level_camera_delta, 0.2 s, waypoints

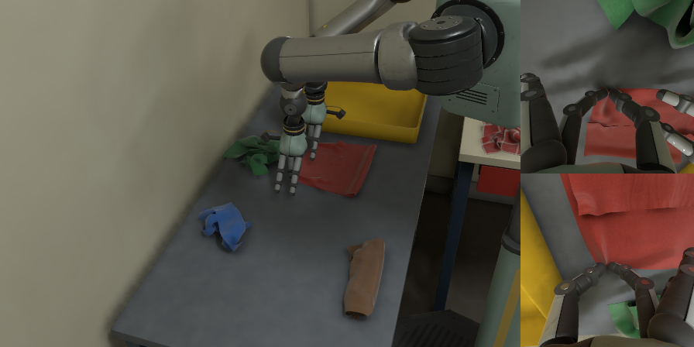R 100 979 1421, -1 100 -1, -36 -1 -93, 2, tips 0 -11 145, 23 102 129, 0 9 147, -23 99 133. L 31 978 1263, -1 100 -1, 34 2 94, 1, tips 0 12 146, 23 -98 133, 0 -7 148, -23 -103 129. Base. Camera 998, -4 61 79, 100 7 0

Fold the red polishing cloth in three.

R500501499500500500498t500504500i500500499m500494499r500504496 L501503501500500500499t500490496i500497497m500516492r500503502 B500500500
